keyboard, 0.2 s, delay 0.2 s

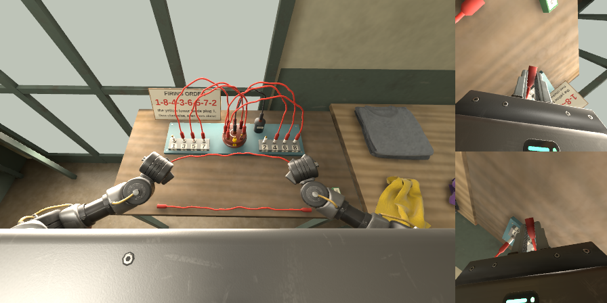R 295 729 335, 28 87 41, -62 49 -61, 16. L -267 698 322, -27 88 39, -60 -47 65, 16. Base. Head 0 60. Camera 818, 0 87 50, 100 0 0

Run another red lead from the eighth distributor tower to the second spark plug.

R> r9 w12 i6 e4 j4 x16 L> d25 r10 w13 i5 q2 l5 x16
